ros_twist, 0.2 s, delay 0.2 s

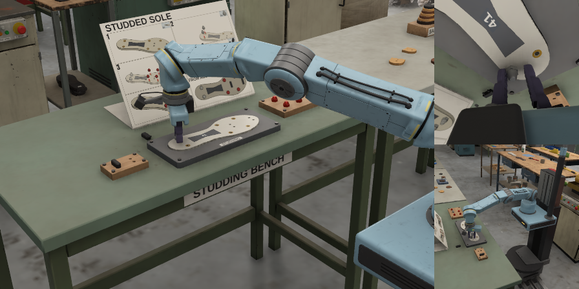R 721 274 918, 0 0 -100, -88 47 0, 26. Base. Camera -480 1065 1608, 71 -54 -45, -62 -79 -3

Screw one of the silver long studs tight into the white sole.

twist: {linear: {x: 0.014, y: 0.013, z: -0.001}, angular: {x: 0.00, y: 0.00, z: 1.42}}
gripper: {position: 0.026}
cmd_vel: {linear: {x: 0.000, y: 0.000}, angular: {z: 0.00}}
